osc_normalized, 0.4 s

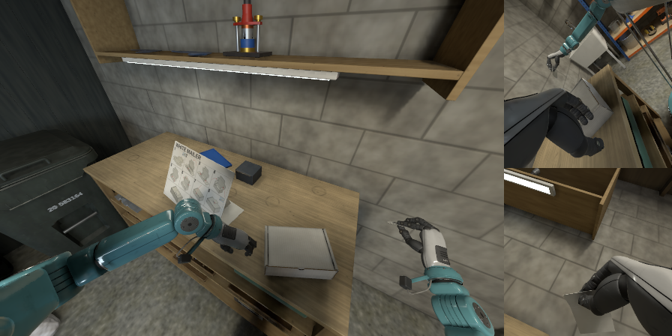R 525 -397 196, 88 15 -45, 47 -24 85, 0, tips 15 41 123, 20 50 125, 5 55 124. L 367 111 137, 16 -3 -99, -14 99 -5, 37, tips 15 -21 125, 21 -73 125, 4 -73 126. Base. Head 11 37. Camera 113 17 674, 78 16 -61, 20 -98 0

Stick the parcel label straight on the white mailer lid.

[-0.064, 0.257, -0.005, 0.108, 0.022, 0.153, 1.00, 0.000, 0.000, 0.000, 0.000, 0.000, 0.000, 0.000, 0.000, 0.000, 0.086, -0.070, -0.001, 0.013, 0.003, 0.000, 0.23, 0.000, 0.000, 0.000, 0.000, 0.000, 0.000, 0.000, 0.000, 0.000, -0.001, -0.002, 0.000, 0.000, 0.000]
